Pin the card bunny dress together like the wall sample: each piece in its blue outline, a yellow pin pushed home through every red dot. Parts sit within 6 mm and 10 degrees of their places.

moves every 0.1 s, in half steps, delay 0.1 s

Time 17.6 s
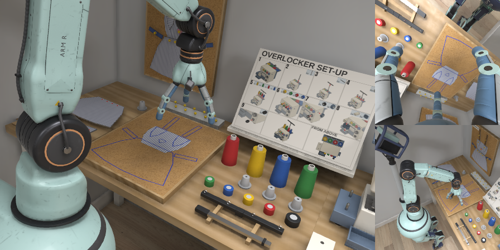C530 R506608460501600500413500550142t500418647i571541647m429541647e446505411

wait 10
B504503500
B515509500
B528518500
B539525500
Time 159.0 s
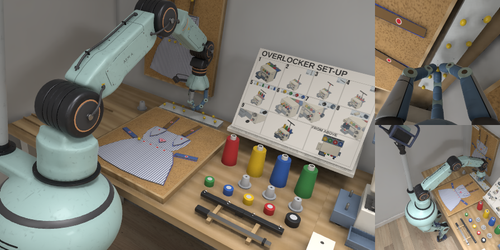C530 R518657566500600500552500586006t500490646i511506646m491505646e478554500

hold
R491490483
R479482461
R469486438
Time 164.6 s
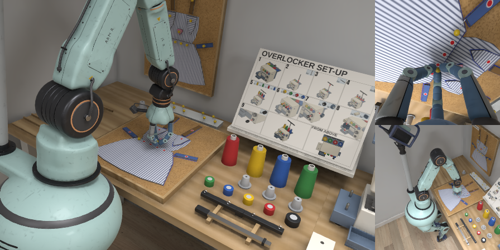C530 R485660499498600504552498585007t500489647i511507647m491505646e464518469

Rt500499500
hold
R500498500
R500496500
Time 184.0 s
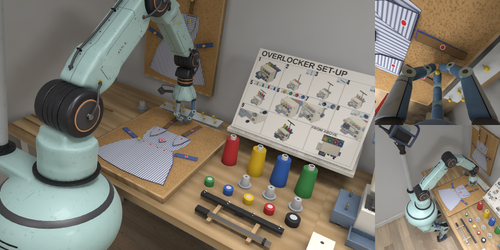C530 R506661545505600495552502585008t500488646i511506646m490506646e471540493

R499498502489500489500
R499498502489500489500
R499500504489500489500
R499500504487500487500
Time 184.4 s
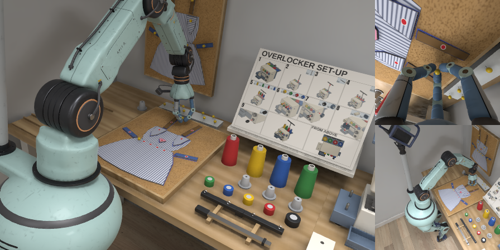C530 R506660545513598486553505585008t500488646i511506646m490506646e469542496

R499500502489498489500
R499498502492498491500
R499498502493500492500
hold
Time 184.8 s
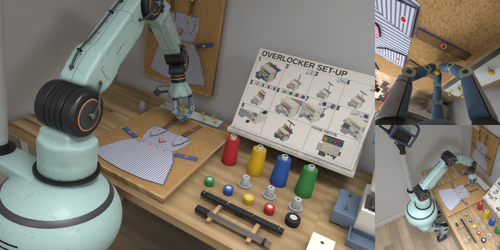C530 R506660546521596479553507585008t500488646i511506646m490506646e467544498

hold
hold
R500508500
R500516500
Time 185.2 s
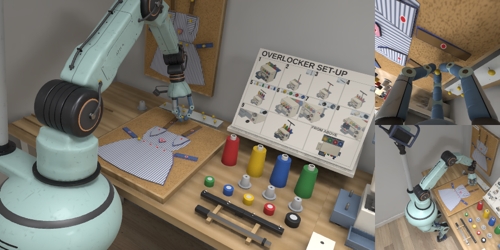C530 R506660546522595478553507585008t500488646i511506646m490506646e467544499

R500514500
R500506500
R500502500
hold
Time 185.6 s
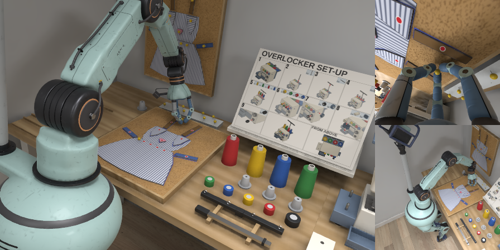C530 R506663546522595478553507585008t500488646i511506646m490506646e467545499

R500496500
R499492502t500498500i501501500m498501500
R496490502t500497501i502501501m497502501
R496490502
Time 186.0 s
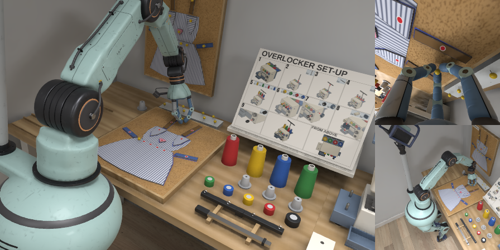C530 R506662546522595478553507585009t500487646i512507646m490506646e467545499

R499492502
hold
R499498502
hold
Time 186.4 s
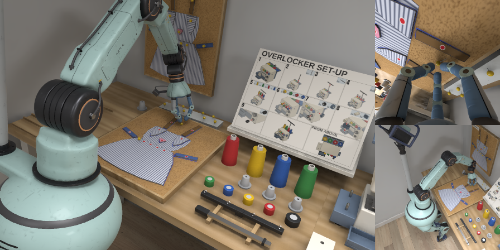C530 R505660546522595478553507585013t500485647i513507647m488507647e466544499

hold
hold
R501488498499492504500t500496500i503502500m496502500
R502480497500482507500
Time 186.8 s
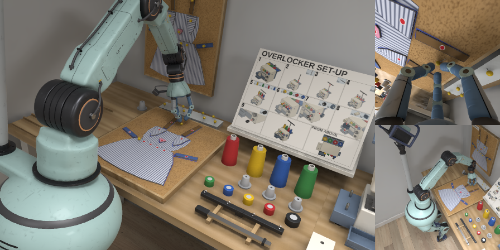C530 R505659546521595478551508586015t500485647i513508647m487508647e466543498

R501486496502464514500
R501496496501450521500m499501500
R502500497501444521500
R501502498503440522500
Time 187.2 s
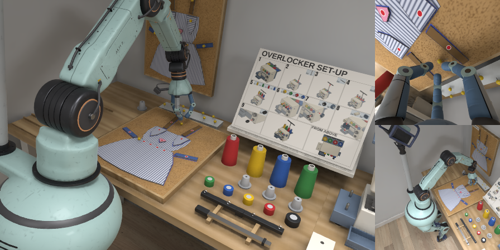C530 R505657546515598485518512598021t500481647i516509647m484509647e468540495

R500502497504440521500
R501502496507440518500
R502502497508440516500
R502502497509442515500
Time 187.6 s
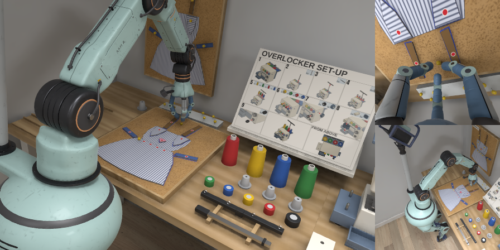C530 R505658545506600494472507596021t500481647i516509647m484509647e470538492

R501500498509452512500
R501500498505464509500
R500500500504480505500
hold
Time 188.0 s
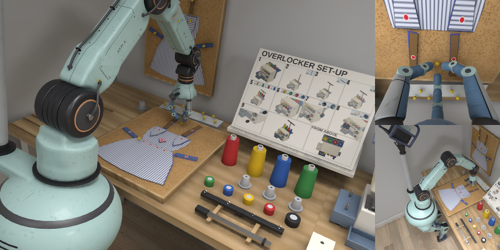C530 R506658545500600500446500584021t500481647i516509647m484509647e472537490

hold
R500510497
R500522497
R501526498
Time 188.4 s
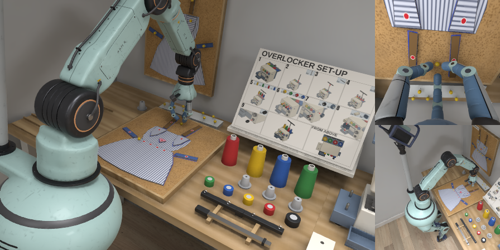C530 R505660545500600500446500584021t500481647i516509647m484509647e472538490

R501522498
R501512498
hold
hold
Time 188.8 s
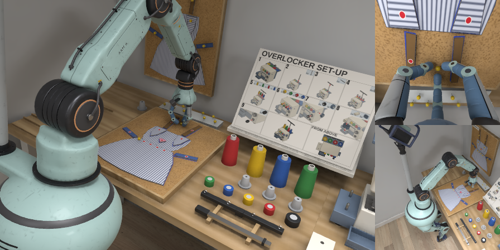C530 R506663544500600500446500584021t500481647i516509647m484509647e473540491

hold
R500502500
R500504500
R500504500
R500504500
R500504500
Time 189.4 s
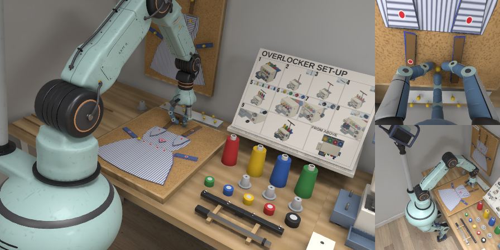C530 R506664544500600500446500584021t500481647i516509647m484509647e473540492

R500504500
hold
R498504499
hold
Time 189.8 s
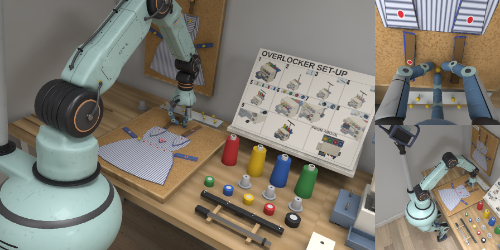C530 R506665545500600500446500584021t500481647i516509647m484509647e473540492

R500500500
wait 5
R497500500
R497498500
R497500500
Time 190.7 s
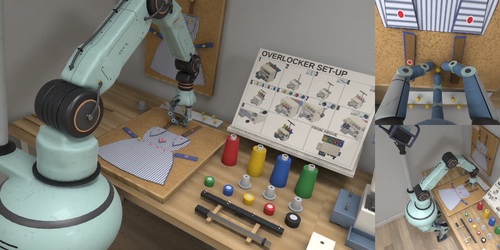C530 R505664545500600500446500584021t500481647i516509647m484509647e473540492

R500502500
Rt500506500i496498500m504497500
hold
R500502500t500506500i496498500m504497500
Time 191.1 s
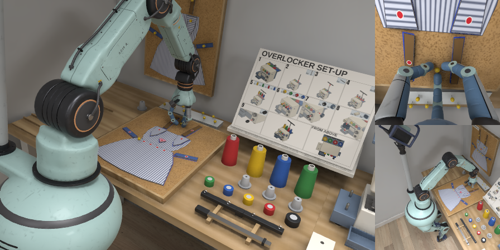C530 R505664545500600500446500584015t500485647i514508647m486508647e473540492

Rt500506500i495497500m505497500
Rt500506500
Rt500506500i495497500m505497500
Rt500503498i497498498m503498498
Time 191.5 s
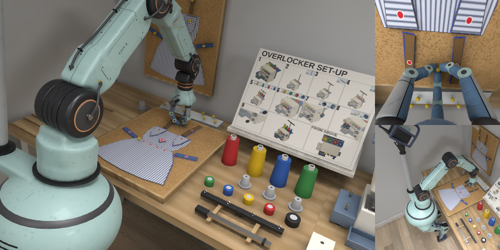C530 R505664544500600500446500584007t500490648i511506648m489506648e473540492

Rt500505496i493496495m507496495
Rt500508494i489493492m511494492
hold
Rt500508496i490494494m510494494
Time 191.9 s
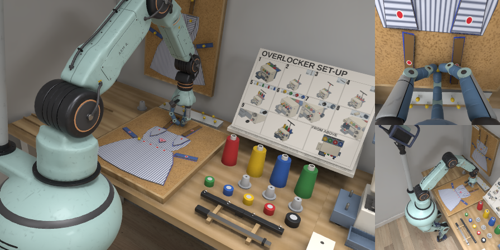C530 R505665545500600500446500584005t500491646i510505646m490505646e473540492

Rm510495495
hold
hold
R500496500
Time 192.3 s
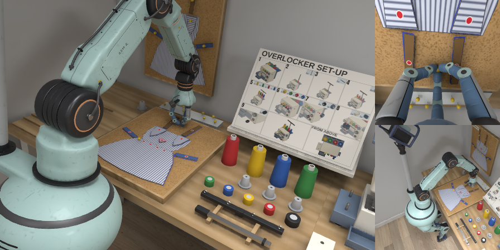C530 R505665545500600500446500584005t500491646i510505646m490505646e473540492

R500492500
R500480500
R500468500
R500464500
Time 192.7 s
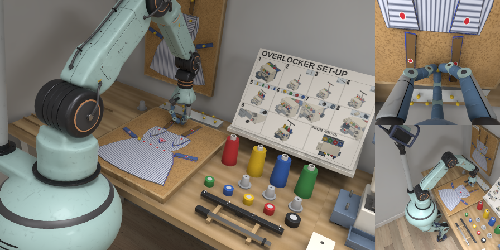C530 R505660545500600500446500584005t500491646i510505646m490505646e472538490

R500470500
R500482500
hold
hold
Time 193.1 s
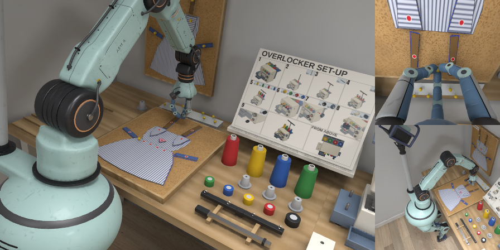C530 R505656544500600500446500584005t500491646i510505646m490505646e471536489

R502496504504492495500
R504492508506484489500
R504490508507478485500
R504488511508474483500
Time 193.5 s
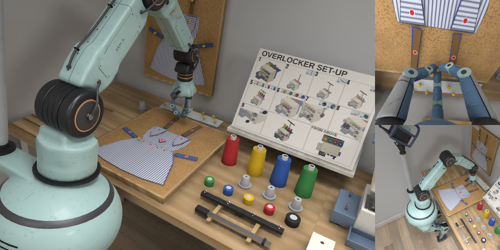C530 R506655546507600504438501578005t500491646i510505646m490505646e470534488

R506486512507472480500
R506486512506472479500
R506488512506472479500i490495494
R506490512506474479500
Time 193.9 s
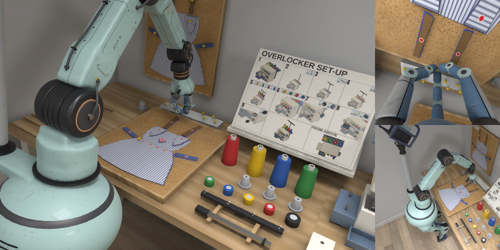C530 R508652549520597512423508564005t500491646i510505646m490505646e466530486

R506492512504474478500
R506492512503474477500
R507494510503474477500
R507494510501474476500
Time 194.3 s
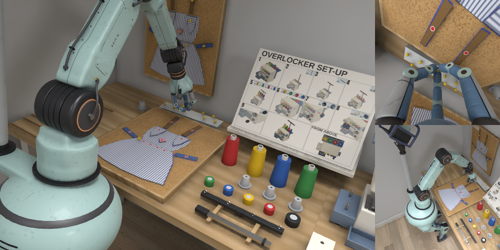C530 R509650552532593519414520548005t500491646i510506646m490505646e463529485

R506496512501476476500
R506498512501476476500
R506500512500476474500
R506502512499478472500
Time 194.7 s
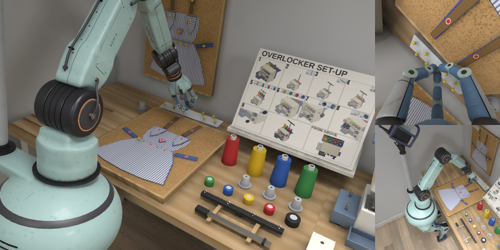C530 R511650554545586527412536532005t500491646i510506646m490505646e462529486

R506502512499478472500
R506504512498478473500
R507504513496480472500
R506506512496480472500
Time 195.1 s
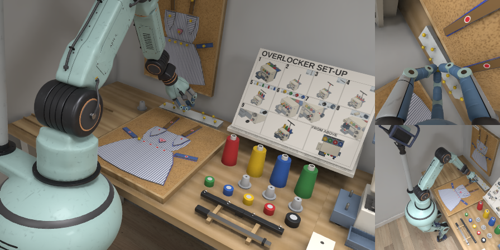C530 R513650557557576533418554518005t500491646i510506646m490505646e460531490

R506508512498480470500
R506512512496482469500
R506512512495482471500
R506514512495482471500
